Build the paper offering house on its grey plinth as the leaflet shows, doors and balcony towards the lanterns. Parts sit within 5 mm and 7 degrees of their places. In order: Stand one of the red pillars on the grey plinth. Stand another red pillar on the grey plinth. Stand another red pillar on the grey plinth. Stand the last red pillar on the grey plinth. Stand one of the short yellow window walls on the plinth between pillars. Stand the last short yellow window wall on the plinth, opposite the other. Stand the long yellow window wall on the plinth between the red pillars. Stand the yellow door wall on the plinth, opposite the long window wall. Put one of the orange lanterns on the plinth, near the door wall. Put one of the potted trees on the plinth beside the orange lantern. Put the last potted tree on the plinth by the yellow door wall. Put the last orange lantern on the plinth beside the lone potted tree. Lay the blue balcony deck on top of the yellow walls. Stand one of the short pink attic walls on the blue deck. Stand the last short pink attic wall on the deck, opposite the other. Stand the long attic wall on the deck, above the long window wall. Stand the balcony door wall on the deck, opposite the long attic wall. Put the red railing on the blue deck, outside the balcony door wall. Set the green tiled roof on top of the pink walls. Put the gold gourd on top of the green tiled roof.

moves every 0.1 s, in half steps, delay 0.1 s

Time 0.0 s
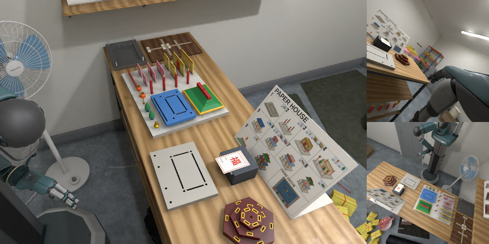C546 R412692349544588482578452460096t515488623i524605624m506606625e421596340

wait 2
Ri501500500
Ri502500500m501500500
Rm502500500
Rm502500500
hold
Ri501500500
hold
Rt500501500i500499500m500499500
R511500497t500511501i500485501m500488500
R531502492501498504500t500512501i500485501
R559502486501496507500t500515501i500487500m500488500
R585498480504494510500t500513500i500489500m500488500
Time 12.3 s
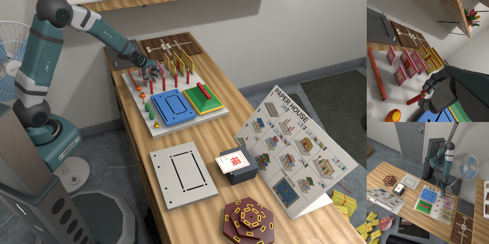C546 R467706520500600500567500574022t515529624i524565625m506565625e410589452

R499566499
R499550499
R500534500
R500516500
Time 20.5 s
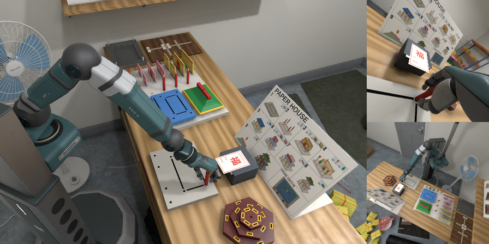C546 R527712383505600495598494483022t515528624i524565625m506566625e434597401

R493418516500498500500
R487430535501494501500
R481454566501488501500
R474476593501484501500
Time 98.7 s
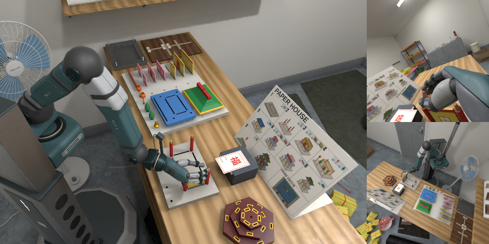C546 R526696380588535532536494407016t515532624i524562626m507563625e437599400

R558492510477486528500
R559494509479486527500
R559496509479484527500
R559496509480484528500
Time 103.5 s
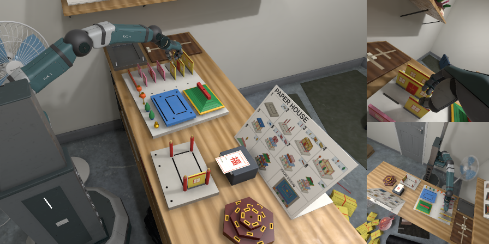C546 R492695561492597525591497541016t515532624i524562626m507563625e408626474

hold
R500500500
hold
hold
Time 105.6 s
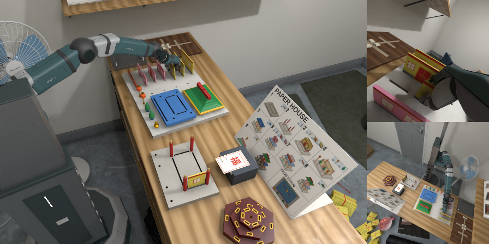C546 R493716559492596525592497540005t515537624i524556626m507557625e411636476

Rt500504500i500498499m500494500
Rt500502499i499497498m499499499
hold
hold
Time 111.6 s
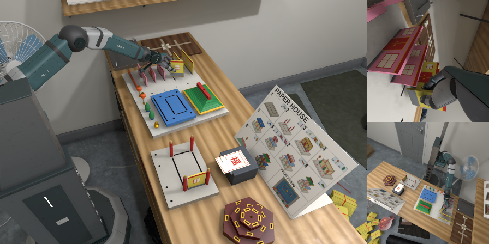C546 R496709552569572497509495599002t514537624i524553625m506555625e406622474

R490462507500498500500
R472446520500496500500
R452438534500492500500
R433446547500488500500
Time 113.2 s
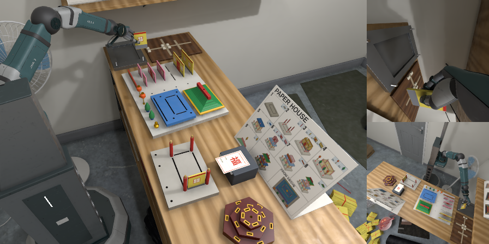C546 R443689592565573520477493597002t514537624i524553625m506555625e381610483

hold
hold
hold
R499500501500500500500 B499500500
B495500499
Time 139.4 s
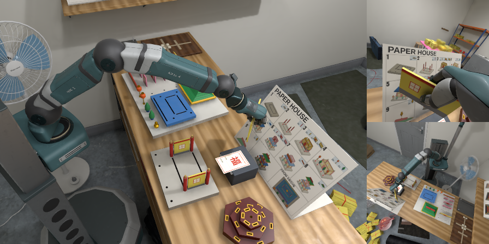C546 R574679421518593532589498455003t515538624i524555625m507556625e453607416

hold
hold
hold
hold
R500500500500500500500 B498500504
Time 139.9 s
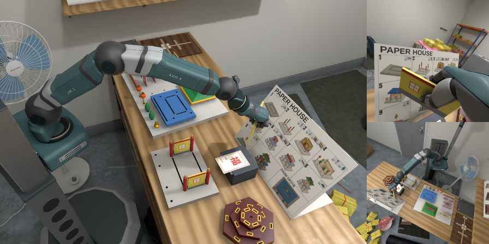C546 R575679420518593531589498455003t515538624i524555625m507556625e453607416

B495500511
B490500519
B486500527
R499498501 B483499535
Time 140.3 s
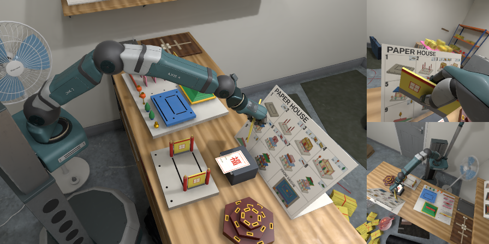C546 R572679426517593532591498459003t515538624i524555625m507556625e450607417

B480499542
B476499548
B472499554
R500498500 B469498560
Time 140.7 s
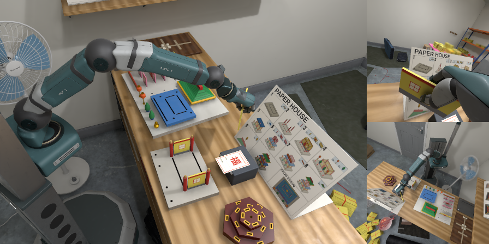C546 R562679445513593534596498471003t515538624i524555625m507556625e442607420

B467498566
R499500501 B465498570
B463497574
B461497578
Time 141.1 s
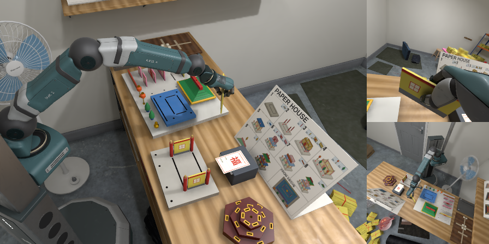C546 R542679470505593536600498491003t515538624i524555625m507556625e429607421

R499500501 B460497580
B459497581
B459497584
B459496584
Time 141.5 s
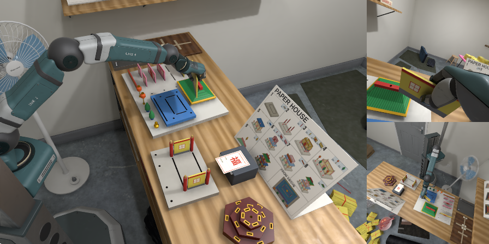C546 R512679494497593536599498515003t515538624i524555625m507556625e413607420

B459496584
B459497581
B460497578
B461497578
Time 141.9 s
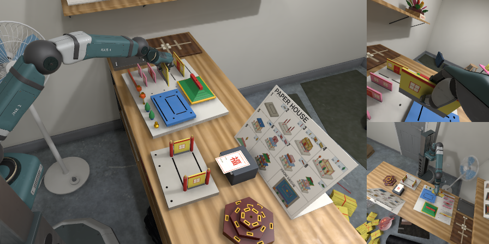C546 R476679511488593534592498539003t515538624i524555625m507556625e399607414

B463497574
B465497569
B468497564
B471498558
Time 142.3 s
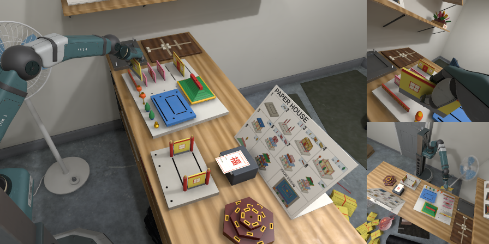C546 R441679517480593531581498559003t515538624i524555625m507556625e387607407

B474498552
R501500501 B476498546
B480498540
R501500499 B484499532
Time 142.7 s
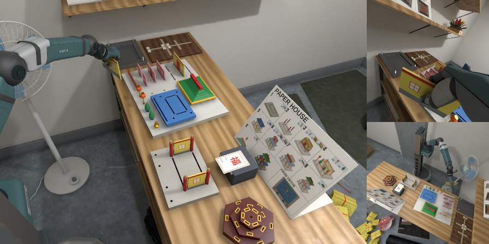C546 R416679517476593527571498570003t515538624i524555625m507556625e381607400

B488499525
B491499519
R501500501 B495499511
R501500501 B496499502
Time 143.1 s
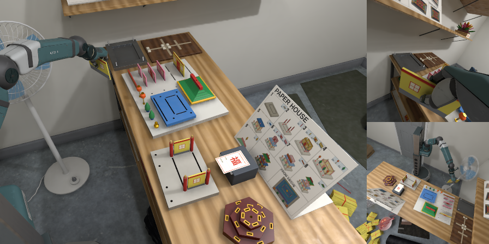C546 R406679516474593526566498575003t515538624i524555625m507556625e379607397

B490499491
B478499477
R504496496 B466500459
R507496496 B455502443
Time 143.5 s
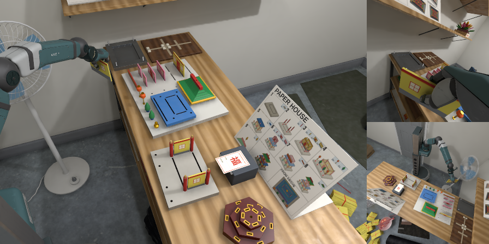C546 R415679510475593526568498573003t515538624i524555625m507556625e388607390

B446503432
R500498497 B440504426
B436505423
R501500499 B434505422
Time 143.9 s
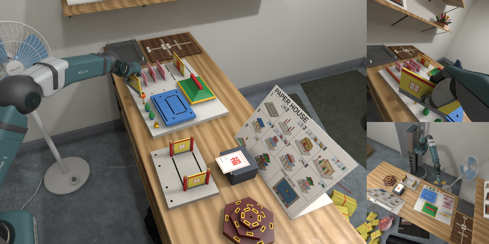C546 R462679477481593530581498559003t515538624i524555625m507556625e413607363

B436505425
B440505430
B447505438
R497500503 B455504450
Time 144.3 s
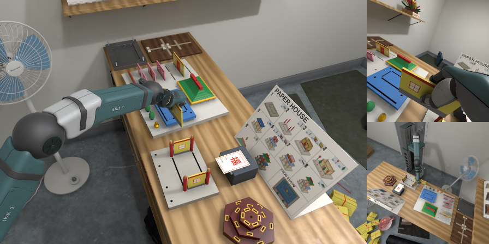C546 R505679431487593534591498541003t515538624i524555625m507556625e433607330

B466503464
R497500503 B478502478
R497500503
R497502506
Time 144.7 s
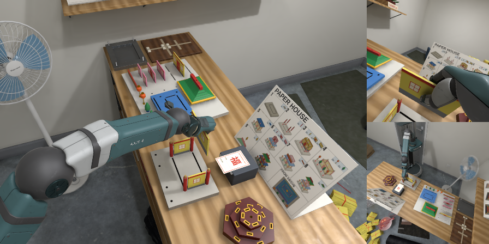C546 R522679405491593535595497532003t515538624i524555625m507556625e439607317

R499502504
hold
hold
R501520496499502501500 B500500500
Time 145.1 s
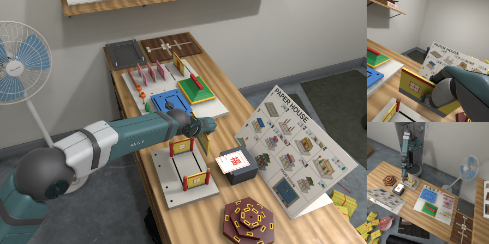C546 R521679406491593535595498532003t515538624i524555625m507556625e439607317

R503542489
R507570484497504503500
R506592486499504504500
R503606492
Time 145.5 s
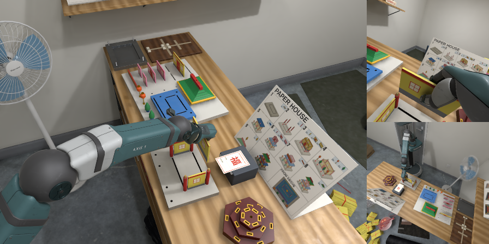C546 R522690404489593534595500530003t515538624i524555625m507556625e442611319

R500602497
R499580499
R500556500
R501528499
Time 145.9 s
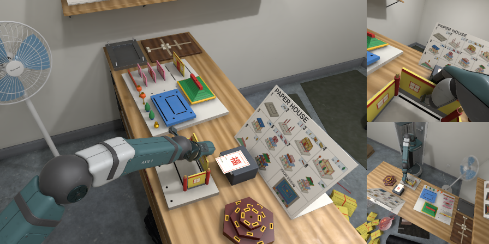C546 R522710404489593534595501530003t515538624i524555625m507556625e445619322

R501508499
hold
hold
R500502500
R499504499
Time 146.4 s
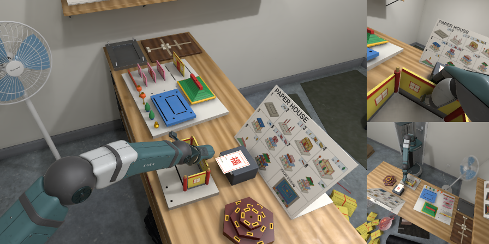C546 R522712403489593534596500530003t515538624i524555625m507556625e445620322

R499508499
R500512500
hold
R500504500
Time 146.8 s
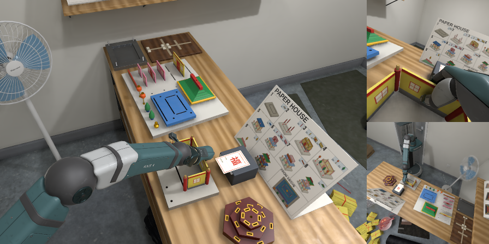C546 R522714403489593534596500530003t515538624i524555625m507556625e446621322

R500500500
hold
R500500500
R500504500
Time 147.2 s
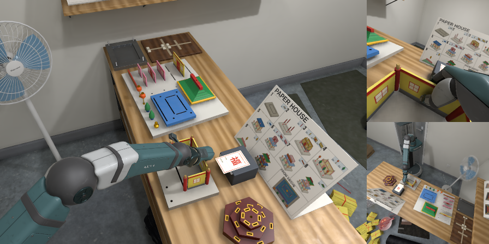C546 R522714403489593534595500530003t515538624i524555625m507556625e446621322

R500510500
R500512500
R500512500
R499508499
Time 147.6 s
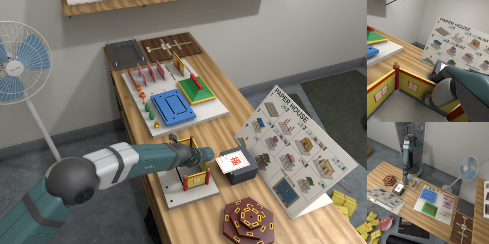C546 R522716404489593534595500530003t515538624i523555625m507556625e446622323

hold
R500502500
hold
R500500500
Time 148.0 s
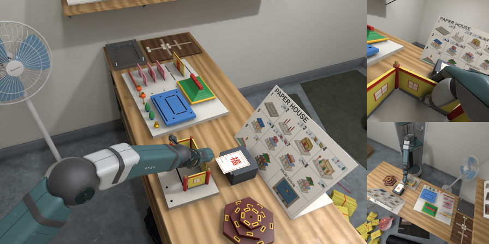C546 R522717403489593534596500530003t515538624i523555625m507556625e446622323

R500492500
R500482500
R500476500
R500476500
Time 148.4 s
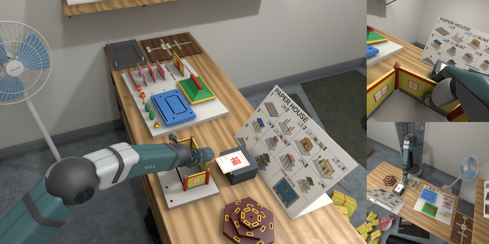C546 R522714403489593534596500530003t515538624i523555625m507556625e446621322

R500484500
hold
hold
R500480500
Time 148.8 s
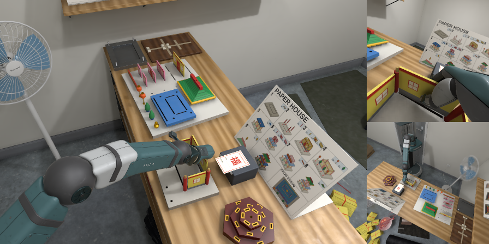C546 R522712403489593534596500530003t515538624i523555625m507556625e445619322

R500454500
R500424500
R499406504
R497402520503498500500
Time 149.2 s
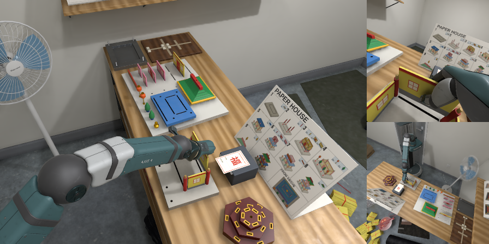C546 R522700404489593534596500530003t515538624i523555625m507556625e442613319

R493412541504498501500
R487440569507498501500
R486466588510498501500
R486482579510500501500
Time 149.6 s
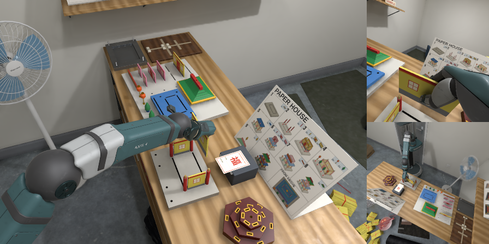C546 R520684414488592538595500531003t515538624i523555625m507556625e440615323

R489488557507500501500
R493492530
R497498511503500500500
R499500501
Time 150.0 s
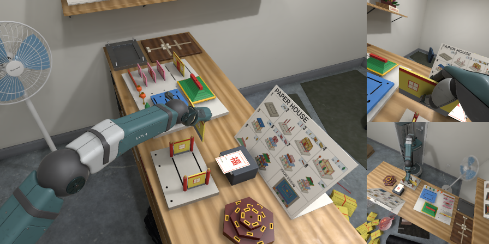C546 R518682425487590541595499531003t515538624i523555625m507556625e441620326

hold
B499500500
B490500499
B475500497
